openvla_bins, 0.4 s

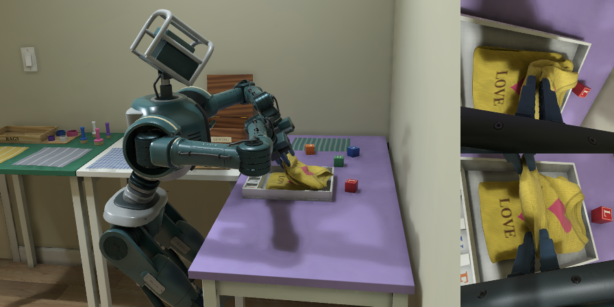R 186 34 1862, 50 58 64, 87 -38 -32, 8. L 213 0 1966, 47 86 18, 86 -40 -33, 7. Base. Camera 1497, -5 -95 -31

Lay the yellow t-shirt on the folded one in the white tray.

115 141 135 130 125 138 12 115 142 135 130 125 137 17 128 128 128
